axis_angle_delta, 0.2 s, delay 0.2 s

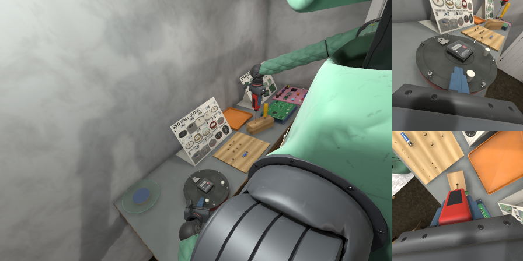R 580 -683 239, 0 1 -100, 93 -36 0, 42. L 494 8 53, 46 -79 -40, -86 -50 0, 0. Base. Camera 68 314 888, 61 -52 -60, -72 -67 -16

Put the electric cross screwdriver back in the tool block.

right position: 0.0 0.1 -0.3; rotation: -0.99 0.16 -0.03 0.5; gripper: 3.2
left position: -0.1 0.0 -1.0; rotation: 0.81 0.59 -0.06 1.5
base: 0.0 0.0 0.0
